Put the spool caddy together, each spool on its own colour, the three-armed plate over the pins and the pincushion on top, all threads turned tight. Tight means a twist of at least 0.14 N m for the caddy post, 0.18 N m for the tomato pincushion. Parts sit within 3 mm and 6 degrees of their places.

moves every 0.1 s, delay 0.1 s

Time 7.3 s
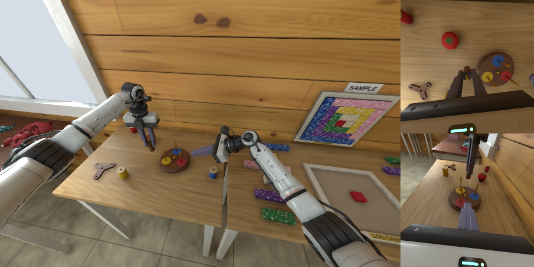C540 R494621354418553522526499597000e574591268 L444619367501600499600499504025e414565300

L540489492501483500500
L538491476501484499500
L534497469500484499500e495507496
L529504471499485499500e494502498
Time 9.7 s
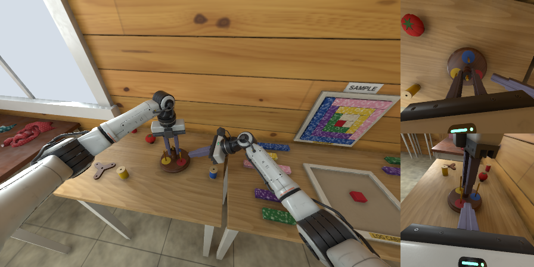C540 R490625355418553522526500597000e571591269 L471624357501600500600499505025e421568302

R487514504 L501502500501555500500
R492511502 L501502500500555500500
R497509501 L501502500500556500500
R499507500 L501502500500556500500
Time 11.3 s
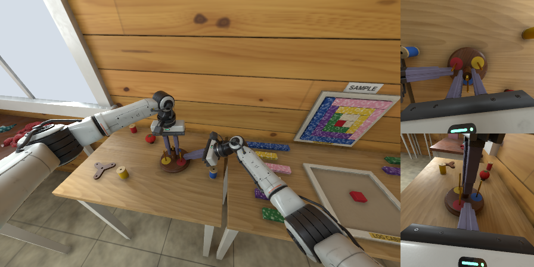C540 R484630357418552522526500597000e564589271 L471624358501600501400501509025e418559304

L501502499500533500500
hold
hold
L499500500499497500500
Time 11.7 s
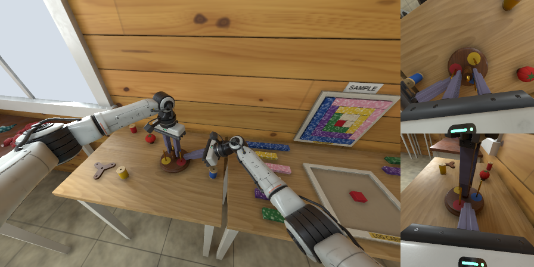C540 R484630357418552522526500597000e564589271 L472624357501600501412501547036e417558304

L499500500499478500500
L500500501500457500500
L500500501500448500500
L500500500499446500500
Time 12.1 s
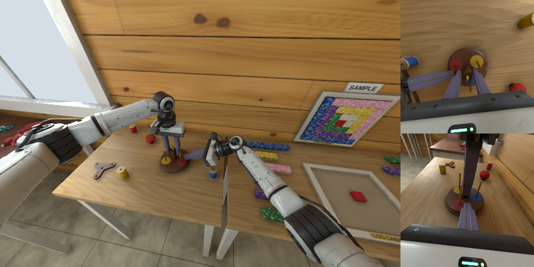C540 R484630357418552522526500597000e564589271 L471624357501600501400501506036e417558304

L500500500499446500500
L500500500500446500500
L500500501500446499500
L500501501499446499500
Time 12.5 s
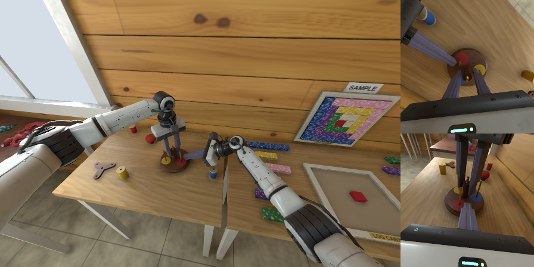C540 R484630357418552522526500597000e564589271 L471624357501600501427501432036e418560304

L500501500499446500500
L500500500500446500500
L500500500500446500500e502508498
L500500501499446500500
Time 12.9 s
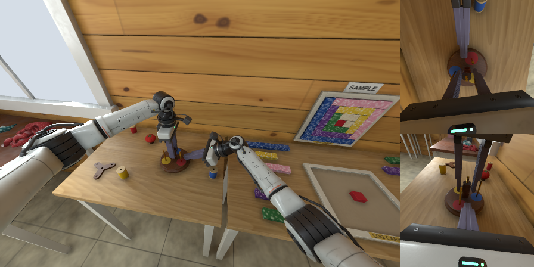C540 R484630357418552522526500597000e564589271 L471624357501600501500501400036e418561303

L501501501499446499500
L500501500500446500500
L499500500500446500500
L500500500499446500500
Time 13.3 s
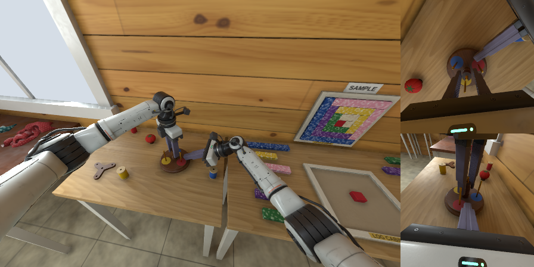C540 R484631357418552522526500597000e564589271 L471624357501600501572500431036e419565303

L500501500499446500500
L500501500500446500500
L500500501500446500500
L500500501499446500500
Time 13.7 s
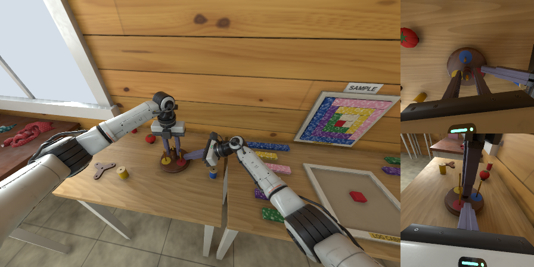C540 R484631357418552522526500597000e564589271 L471624357501600501600499505036e420567302

L500500500499446500500e505510498
L500500500500446500500
L500501500500446500500
L500500501500446500500
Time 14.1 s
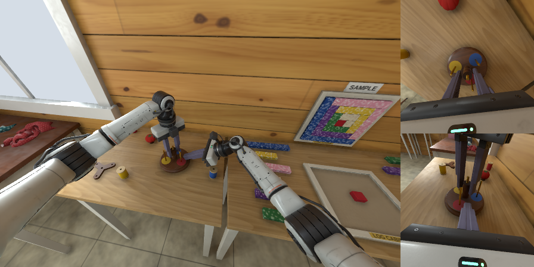C540 R484630357418552522526500597000e564589271 L471624357501600501565499576036e422570301

L500500500499446500500
L500500500499446500500
L500501501499446500500
L500501501499450500500
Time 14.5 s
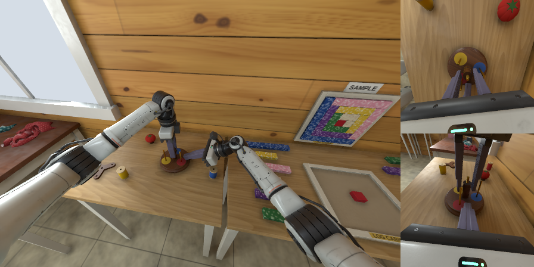C540 R484630357418552522526500597000e564589271 L471624357501600500489500599036e424573300

L500500501500469500500
L500500500500489500500
hold
L500501500500500500485
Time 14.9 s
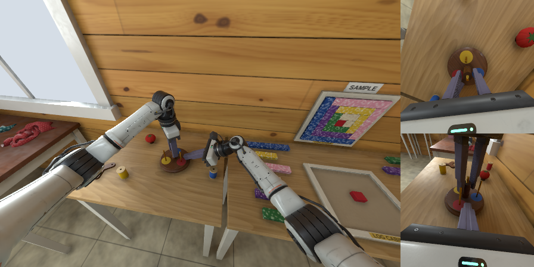C540 R484630357418552522526500597000e564589271 L471624357501600500453500588036e425575300

hold
hold
hold
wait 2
L501500500500500500494
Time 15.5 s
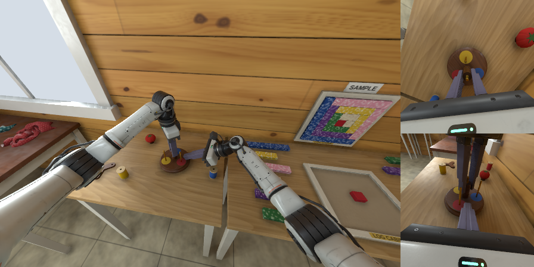C540 R484630357418552522526500597000e564589271 L471624357501600501453500588025e425575300

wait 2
L501500500500523500500
L501500500500545500500
L501501500500553500500e496494501
L501501500501554500500
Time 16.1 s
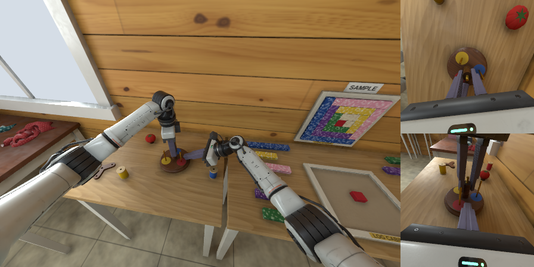C540 R484630357418552522526500597000e564589271 L471624357501600500493500600025e424574300

L501501500501554500500
L501501500501554500500
L501501500501554500500
L501501500501554500500
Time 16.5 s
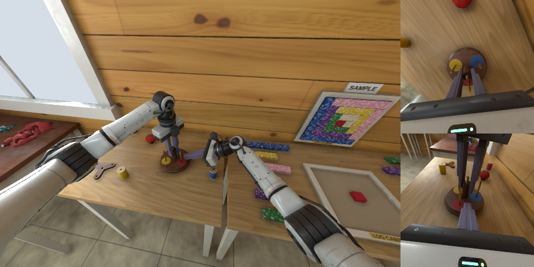C540 R484630357418552522526500597000e564589271 L471624357501600500567499574025e422571301

L501501500501555500500
L501501500501555500500
L501501500500554500500
L501501500500554500500
